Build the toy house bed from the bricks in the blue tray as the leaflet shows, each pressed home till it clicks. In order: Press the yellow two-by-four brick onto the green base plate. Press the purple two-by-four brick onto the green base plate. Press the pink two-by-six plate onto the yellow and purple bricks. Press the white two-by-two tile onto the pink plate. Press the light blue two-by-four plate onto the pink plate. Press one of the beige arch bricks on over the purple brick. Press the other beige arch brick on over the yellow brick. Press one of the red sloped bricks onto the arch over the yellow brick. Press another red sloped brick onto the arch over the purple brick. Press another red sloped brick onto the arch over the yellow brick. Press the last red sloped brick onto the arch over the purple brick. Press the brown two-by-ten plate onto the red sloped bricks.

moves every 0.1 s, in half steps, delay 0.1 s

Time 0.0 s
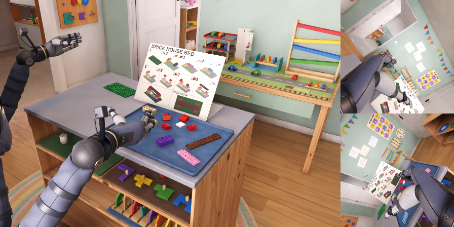C528 R472598437483497598597519517096t515488623i521606624m504606625r487607622l472604602e407649350 L396577568598484511512505401096t515512623i521394624m504394625r487393622l472396602e317655512

hold
R500490500
R500472500
R500452500
R500432500
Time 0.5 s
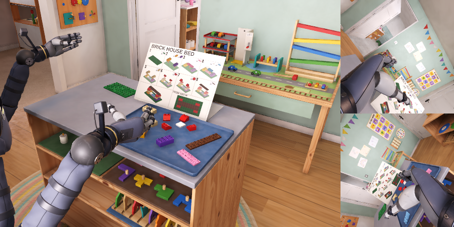C528 R472594437483497598597519517096t515488623i521606624m504606625r487607622l472604602e410649349 L396577568598484511512505401096t515512623i521394624m504394625r487393622l472396602e317655512

R500434500
R500448500
R500468500
hold
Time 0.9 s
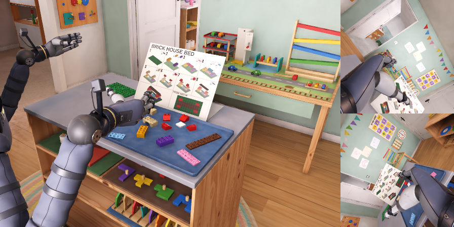C528 R472581437483498598597519517096t515488623i521606624m504606625r487607622l472604602e424642348 L396577568598484511512505401096t515512623i521394624m504394625r487393622l472396602e317655512

R500498500
hold
hold
R500494500 L500494500
R500482500e499484502 L500482500e500482500
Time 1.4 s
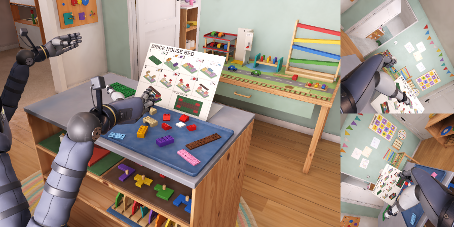C528 R472581437483497598597519517096t515488623i521606624m504606625r487607622l472604602e424642348 L396577568598484511512505401096t515512623i521394624m504394625r487393622l472396602e317655512

R500466500e496466502 L500466500e497464497
R498454499e500456500 L498454499e500454500
R498448499e510452498 L498448499e507454511
R500452500e508454499 L500450500e505458509
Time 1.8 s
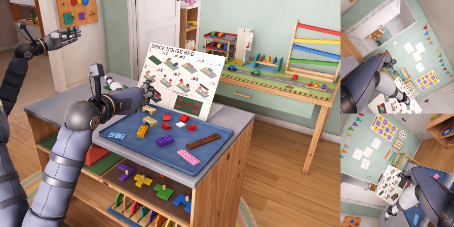C528 R472572437483497598597519517096t515488623i521606624m504606625r487607622l472604602e425636348 L396569568598484511512505401096t515512623i521394624m504394625r487393622l472396602e318649513

R502460501e502460501 L502458501e502460501
R499460502e499460502 L500462500e500460497
R497464500e494462500 L498466499e495462493
R498476499e486470501 L498476499e492466485
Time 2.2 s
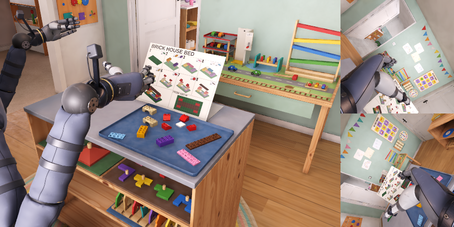C528 R472563437483497598597519517096t515488623i521606624m504606625r487607622l472604602e426626348 L396559568598484511512505401096t515512623i521394624m504394625r487393622l472396602e318639514

R501490498 L500490500
hold
hold
hold
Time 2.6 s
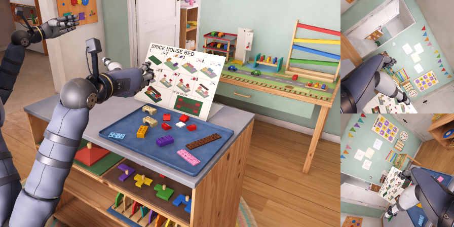C528 R472561437483497598597519517096t515488623i521606624m504606625r487607622l472604602e424622348 L396558568598484511512505401096t515512623i521394624m504394625r487393622l472396602e317635512

hold
B500500499
B500500492
B500500482
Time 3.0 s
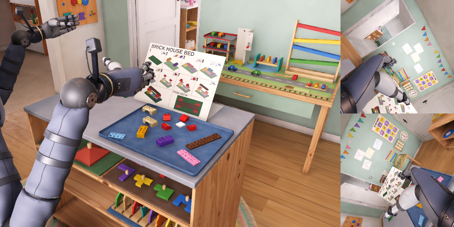C528 R472561437483497599597519517096t515488623i521606624m504606625r487607622l472604602e424622348 L397557568598484510511505401096t515512623i521394624m504394625r487393622l472396602e317635512

R500500500 B500500470
R500500497 L501498498 B500500459
B500500449
R500500497 L501500498 B500500441
